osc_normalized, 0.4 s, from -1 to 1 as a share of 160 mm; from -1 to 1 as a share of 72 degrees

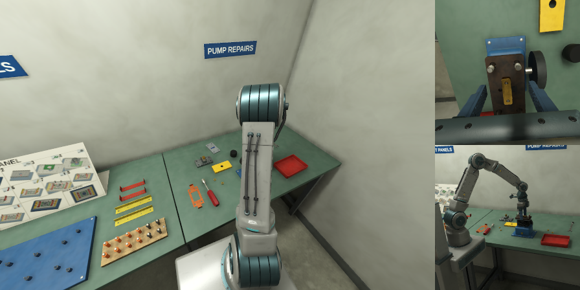R 463 -277 147, -1 0 -100, 100 9 -1, 70. Base. Head -20 41. Camera 3 121 727, 71 -26 -66, -35 -94 0

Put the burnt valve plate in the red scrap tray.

[0.005, -0.005, 0.128, 0.000, 0.000, 0.000, 0.14, 0.000, 0.000, 0.000, 0.000, 0.000]
